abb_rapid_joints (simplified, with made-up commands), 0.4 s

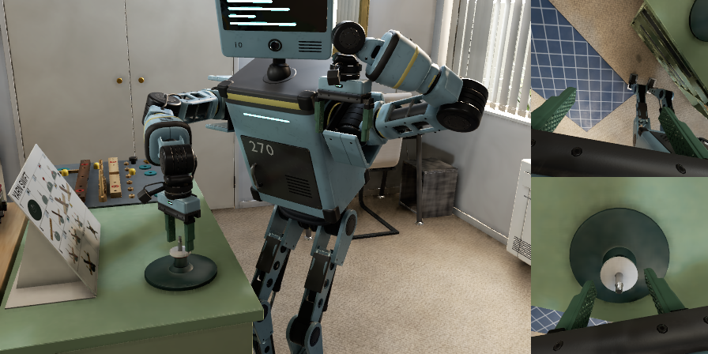R joints 119 -5 -106 58 -77 79 67, 557 55 89, 0 0 -100, -12 -99 0, 64. L joints 166 71 -101 118 -54 115 -126, 320 351 368, 0 -1 -100, 0 -100 1, 110. Torso joints 439. Base. Camera 1346 941 643, -75 -59 -31, -62 78 1
T_ROB_R: MoveAbsJ [118.6,-4.7,-106.0,58.2,-76.5,78.9,67.5], v10, fine, tool0;
T_ROB_R: g_MoveTo 63.8;
T_ROB_L: MoveAbsJ [165.6,70.9,-100.5,118.4,-54.2,115.0,-125.9], v10, fine, tool0;
T_ROB_L: g_MoveTo 110.0;
Set_torso [438.6];
Set_base [0.0,0.0,0.0];

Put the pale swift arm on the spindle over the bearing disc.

T_ROB_R: MoveAbsJ [124.4,1.1,-105.1,68.1,-73.9,80.5,68.7], v150, fine, tool0;
T_ROB_R: g_MoveTo 47.8;
T_ROB_L: MoveAbsJ [165.5,70.9,-100.6,118.5,-54.3,114.9,-125.9], v10, fine, tool0;
Set_base [0.1,0.0,0.0];
